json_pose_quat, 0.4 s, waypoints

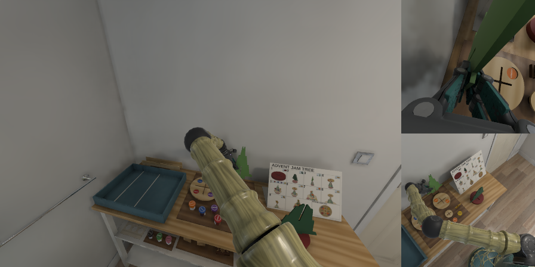R 764 -693 151, -40 -42 -81, -72 69 0, 5. Camera 133 -45 827, 81 -43 -40, -47 -88 0
{"arm": {"position": [0.764, -0.693, 0.151], "rotation": [0.280, 0.375, -0.876, 0.121], "gripper": 0.005}}

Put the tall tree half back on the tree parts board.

{"arm": {"position": [0.727, -0.698, 0.216], "rotation": [0.290, 0.283, -0.910, 0.092], "gripper": 0.000}}
